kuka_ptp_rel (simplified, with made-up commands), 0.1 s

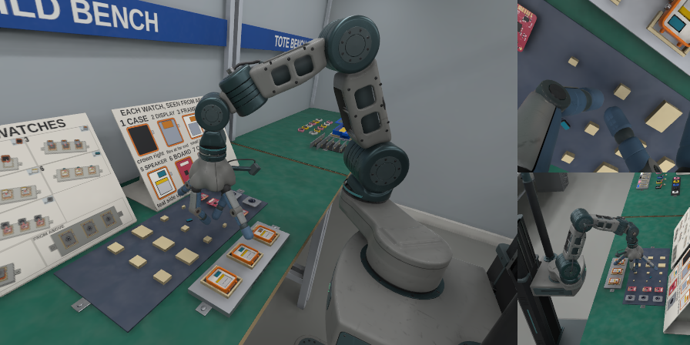R joints 50 -81 20 108 1 52 -46, 488 63 863, 0 0 -100, 23 97 0, 8, tips 0 -13 157, 124 0 138, 0 13 157, -124 0 138. Torso joints 525. Base. Camera 160 519 1253, 38 -82 -42, -88 -46 9

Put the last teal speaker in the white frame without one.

PTP_REL {A1 -1.25, A2 2.92, A3 2.27, A4 -2.97, A5 0.71, A6 0.25, A7 0.30}
GRIP(8.0)
